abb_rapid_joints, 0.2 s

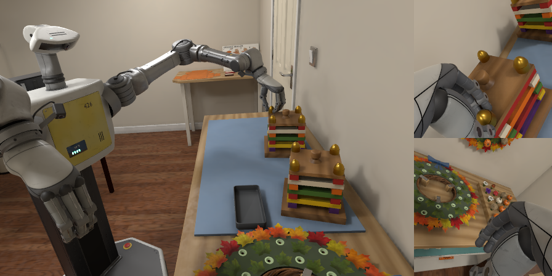R joints 94 95 -71 114 -96 76 -127, 544 -341 260, 0 0 -100, 98 -17 0, 30, tips 15 28 134, 25 73 135, 7 74 135, -11 74 132. L joints 83 97 -86 100 97 -46 12, 635 544 171, -1 0 -100, -99 17 1, 19, tips 16 -33 134, 25 -67 135, 7 -67 135, -11 -64 132. Torso joints 650. Base. Camera 928 -536 558, -46 79 -42, 88 47 -8
T_ROB_R: MoveAbsJ [93.6,94.6,-71.4,114.0,-95.9,75.5,-126.6], vmax, fine, tool0;
T_ROB_R: g_MoveTo 29.7;
T_ROB_R: Set_thumb [14.8,27.6,133.8];
T_ROB_R: Set_index [24.9,73.3,135.5];
T_ROB_R: Set_middle [6.6,73.6,135.5];
T_ROB_R: Set_ring [-11.4,74.3,131.6];
T_ROB_L: MoveAbsJ [82.9,97.5,-85.6,100.3,97.1,-45.7,12.1], vmax, fine, tool0;
T_ROB_L: g_MoveTo 18.5;
T_ROB_L: Set_thumb [15.6,-32.6,133.6];
T_ROB_L: Set_index [25.3,-67.3,134.8];
T_ROB_L: Set_middle [6.6,-67.3,134.7];
T_ROB_L: Set_ring [-11.4,-63.7,131.7];
Set_torso [650.5];
Set_base [0.0,0.0,0.0];

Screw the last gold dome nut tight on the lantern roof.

T_ROB_R: MoveAbsJ [93.6,94.6,-71.4,114.0,-95.9,75.6,-126.6], vmax, fine, tool0;
T_ROB_R: g_MoveTo 30.0;
T_ROB_R: Set_thumb [14.7,27.7,133.8];
T_ROB_R: Set_index [24.9,73.2,135.5];
T_ROB_L: MoveAbsJ [81.7,93.9,-81.1,88.2,120.4,-53.5,-26.8], vmax, fine, tool0;
T_ROB_L: g_MoveTo 4.1;
T_ROB_L: Set_thumb [16.7,-48.6,129.6];
T_ROB_L: Set_index [23.9,-59.5,132.8];
T_ROB_L: Set_middle [6.5,-62.6,133.0];
T_ROB_L: Set_ring [-11.4,-63.6,131.7];
